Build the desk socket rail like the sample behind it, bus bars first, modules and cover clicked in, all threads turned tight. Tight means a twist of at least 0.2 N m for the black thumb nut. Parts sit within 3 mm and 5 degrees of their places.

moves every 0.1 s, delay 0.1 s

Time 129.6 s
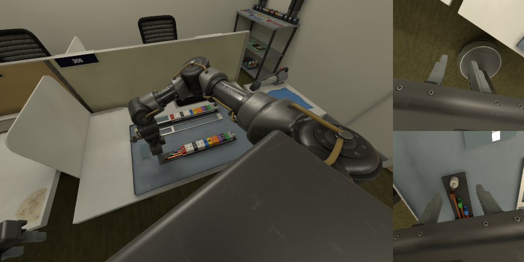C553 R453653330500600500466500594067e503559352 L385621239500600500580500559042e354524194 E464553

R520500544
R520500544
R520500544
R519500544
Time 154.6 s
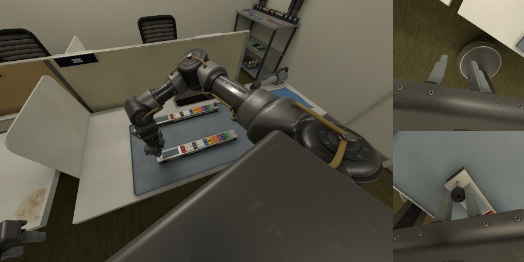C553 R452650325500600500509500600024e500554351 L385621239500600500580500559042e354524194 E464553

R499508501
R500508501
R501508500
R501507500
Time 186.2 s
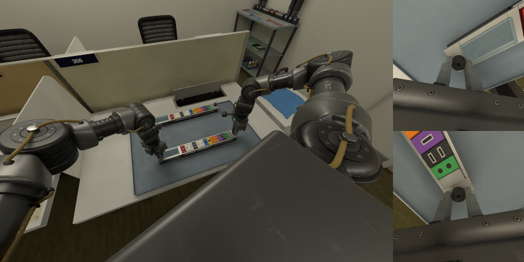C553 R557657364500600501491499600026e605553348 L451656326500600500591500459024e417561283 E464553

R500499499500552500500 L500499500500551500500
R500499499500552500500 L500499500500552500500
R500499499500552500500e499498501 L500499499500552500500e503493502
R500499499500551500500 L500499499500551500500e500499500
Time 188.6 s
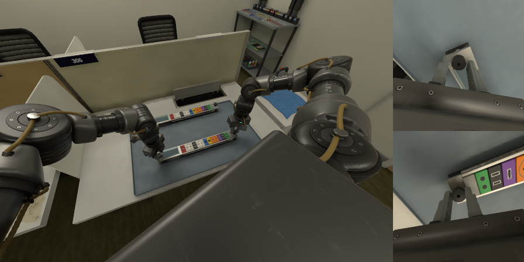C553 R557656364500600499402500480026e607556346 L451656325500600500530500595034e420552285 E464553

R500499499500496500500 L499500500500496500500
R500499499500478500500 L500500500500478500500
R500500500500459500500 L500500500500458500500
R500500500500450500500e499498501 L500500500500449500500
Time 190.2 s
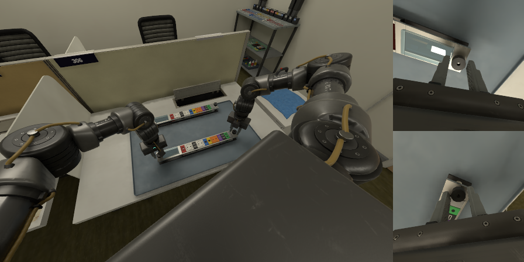C553 R557656364500600500588500453034e606554347 L451656326500600500416500445033e416564282 E464553

R500500499500447500500 L500500500500447500500e500501500
R500500499500447500500 L500500500500447500500e500499500
R500500500500448500500 L500500500500448500500e500500500
R499499500500448500500 L500499500500448500500e500500500
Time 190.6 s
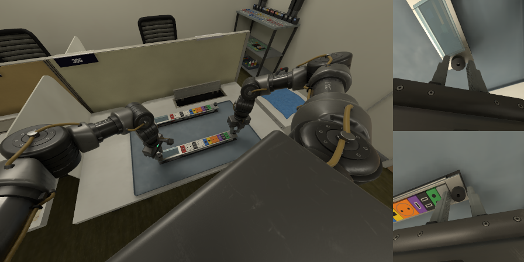C553 R558656364501600500595499530034e605554348 L451656325501600500480500402033e416565282 E464553

R499499500500448500500 L500500500500452500500e500501500
R500500500500448501500 L499500500500470500500
R500500500500448501500 L500500499500489500500
R500500499500447500500
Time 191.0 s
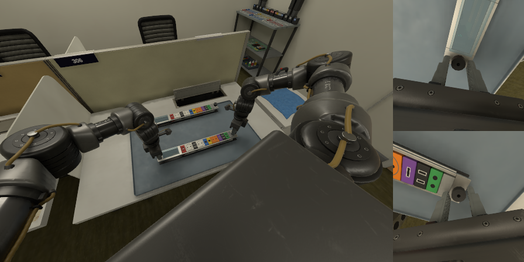C553 R557656364500600500547500588034e606553348 L451656326500600500543500410033e416565282 E464553

R500500499500452500500
R500500500500470500500
R500499500500489500500
hold
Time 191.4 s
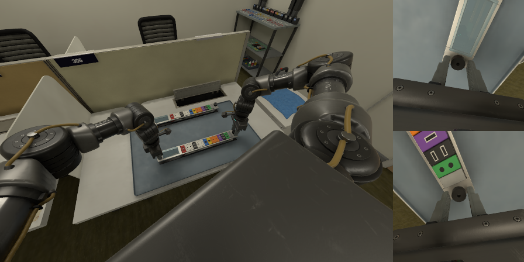C553 R557656364500600500486500599034e606553347 L451656325500600500545500411033e415565282 E464553

R500500500500500500488 L500500500500500500488
hold
hold
hold
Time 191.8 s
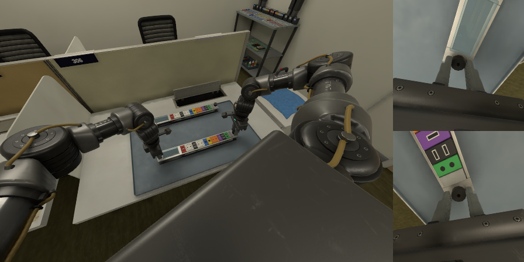C553 R558656364500600500482500598026e606553347 L451656326500600500545500411025e415565282 E464553

hold
R499499500500500500495 L500500500500500500495
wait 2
R499499500500522500490e499498501 L500500500500521500490
R499499499500544500500 L500500499500542500500
R500499500500552500500 L500500499500550500500
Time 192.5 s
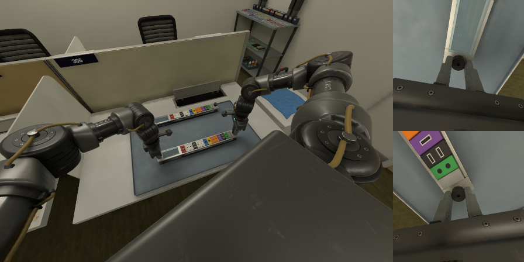C553 R557657364500600500504500600025e605553348 L451656326500600500525500403024e416564282 E464553

R500499500500552500500 L500500500500549500500e504483503
R500499500500552500500 L500500500500549500500
R500499500500552500500 L500500500500550500500
R500499500500551500500e501498500 L500500500500550500500
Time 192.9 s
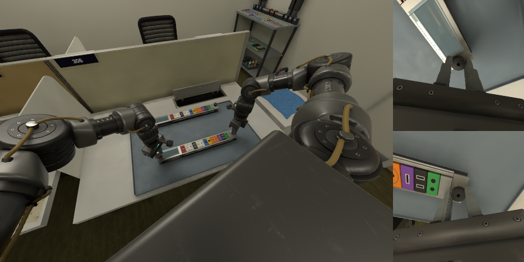C553 R557657364500600500573500568025e606554347 L451656326501600500453500412024e417558284 E464553

R500499500500552500500 L500499500500549500500e504492502
R500499500500552500500 L500499500500549500500
R500499500500552500500 L500499500500550500500e502496500
R500499500500552500500 L500499500501550500500e498503500
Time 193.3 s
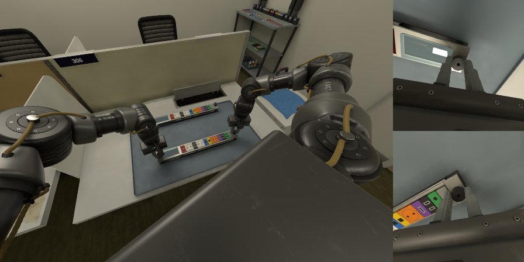C553 R558656364500600500600500507025e606554347 L451656325500600499409500459024e419554284 E464553

R500499500500552500500 L500499500501549500500
R500499500500552500500 L500499500500549500500e501499500
R500499500500552500500 L500499500500550500500e499501499
R500499500500552500500 L500499500500549500500e500500500
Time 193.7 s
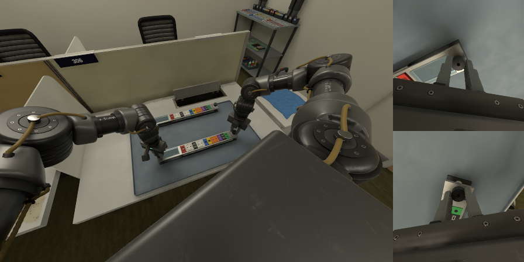C553 R557657364500600500569500427025e606555347 L451656325500600499409500541024e419554284 E464553

R500499500500552500500 L500499500500549500500e501498500
R500499500500551500500 L500499500500550500500e500501500
R500499500500552500500 L500499500500549500500
R500499499500552500500 L500499500500541500500e500500500
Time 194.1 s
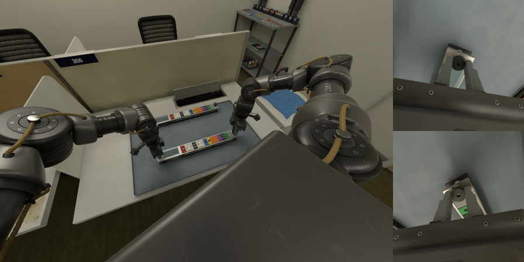C553 R557657364500600500498500400025e606555347 L451656325499600500460500591024e419554284 E464553

R500499499500552500500 L500499499500532500500
R500499499500552500500 L500499499500519500500
R500499499500550500500e501498500
R500499499500542500500
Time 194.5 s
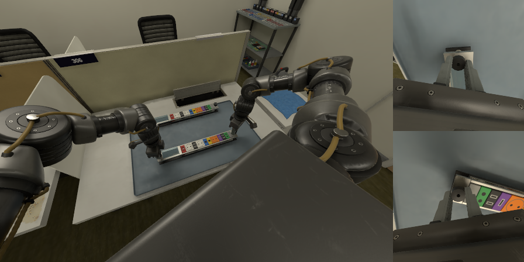C553 R557656364500600500428500430025e607556346 L451656325499600500495500600024e420553284 E464553

R500499499500532500500
R500499499500518500500
R500499499500507500500
hold
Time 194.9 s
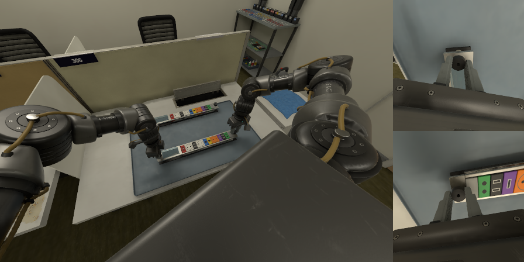C553 R557656364500600500408500461025e607555346 L451656325499600500495500600024e420553284 E464553

hold
hold
R500499499499502500515 L500499499500502499516
hold
L500499499500501500500
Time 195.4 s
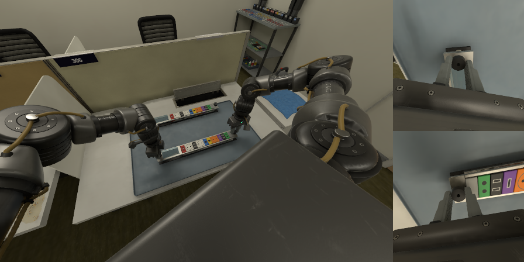C553 R557656364500600500408500461025e606555346 L451656325500600500496500600025e419553284 E464553

R500499499500501500500
R500497500 L500498500
R500488500 L500489500
R500476500 L500476500
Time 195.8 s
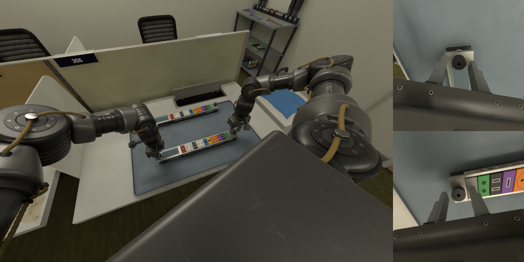C553 R557656364500600500407500462040e607555347 L451655325499600500497500600040e419553285 E464553

R499462500 L500462500
R500453499 L500453499
R500455499 L500455499
R500465500 L500465500
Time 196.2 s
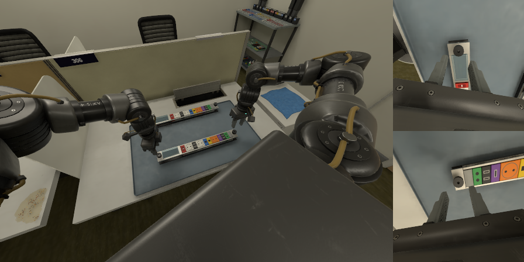C553 R557638364500600500407500463040e610551344 L451638325499600500497500600040e417542284 E464553

R500481500 L500481500
hold
hold
L500500500
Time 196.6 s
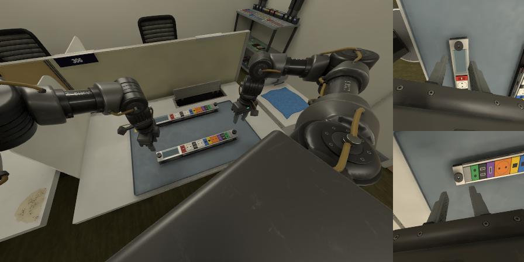C553 R558631364500600500407500463040e612549343 L451631325499600500497500600040e416535283 E464553

R500499500
hold
hold
hold
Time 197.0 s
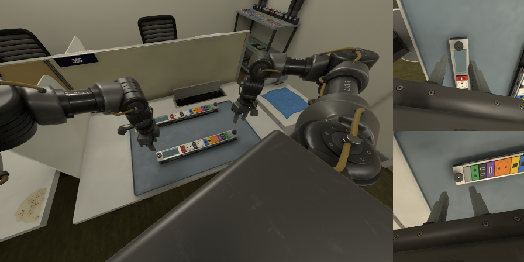C553 R558631364500600500407500462040e611549343 L451631325500600500497500600040e416535283 E464553

hold
hold
hold
hold
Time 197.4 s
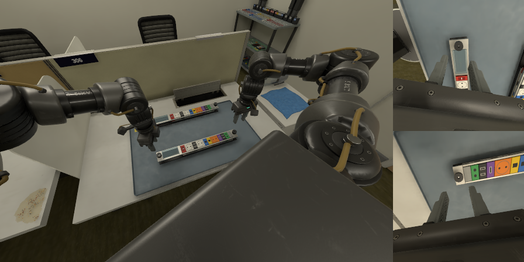C553 R558631364500600500407500462040e611549343 L451631325500600500497500600040e416535283 E464553

hold
hold
